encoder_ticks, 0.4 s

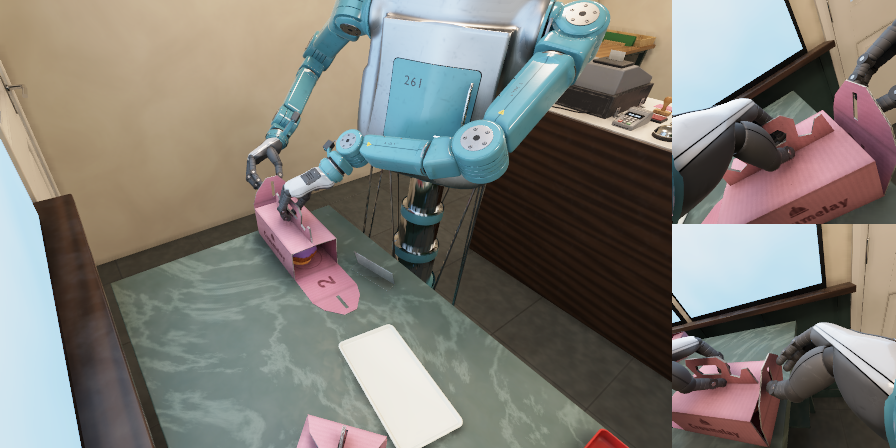R joints -53 42 11 117 -1 2 106, 291 -337 118, 49 68 -54, 81 -58 0, 28, tips 15 25 125, 21 68 125, 4 68 125. L joints 55 -11 -103 79 5 -59 97, 353 -227 98, 8 -31 -95, -90 39 -20, 0, tips 14 -42 122, 19 -55 124, 4 -56 124. Torso joints 457. Base. Camera 991 259 641, -71 -40 -58, -51 86 3
1449,2525,2174,3380,2035,2066,3259,28,15,25,125,21,68,125,4,68,125,2676,1928,872,2947,2101,1372,3147,0,14,-42,122,19,-55,124,4,-56,124,457,0,0,2048

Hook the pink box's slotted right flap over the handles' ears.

1498,2616,2115,3378,2046,2079,3274,28,16,25,125,21,67,125,4,68,125,2619,1947,885,2964,1988,1364,3153,0,18,-64,111,20,-38,116,5,-46,120,456,0,0,2048
